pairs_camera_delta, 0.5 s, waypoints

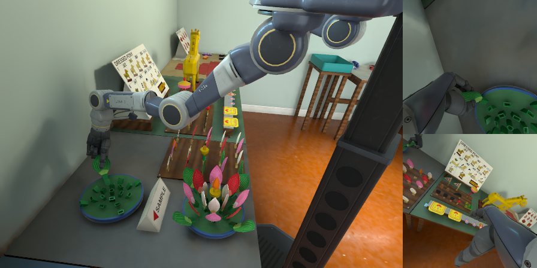R 370 -338 1098, -5 84 53, -94 -22 25, 96, tips 15 -12 123, 21 106 124, 4 106 125, -13 107 122, -28 104 102. L -357 113 816, 1 97 -23, 42 -21 -88, 4, tips 15 -37 124, 24 -55 125, 6 -56 125, -10 -40 63, -21 -40 57. Base. Camera 604, 5 -85 -53

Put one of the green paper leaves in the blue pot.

R: position x=+0 y=+0 z=+0 thumb thumb_x=+0 thumb_y=+0 thumb_z=+0 | L: position x=+0 y=+0 z=+0 rotation rx=+0.0 ry=+0.0 rz=+0.0 grip=+2 thumb thumb_x=+0 thumb_y=+2 thumb_z=+0 index index_x=+0 index_y=-2 index_z=+0 middle middle_x=+0 middle_y=-2 middle_z=+0 ring ring_x=+0 ring_y=+0 ring_z=+0 little little_x=+0 little_y=+0 little_z=+0 | base forward=+0 left=+0 turn_left=+0.0
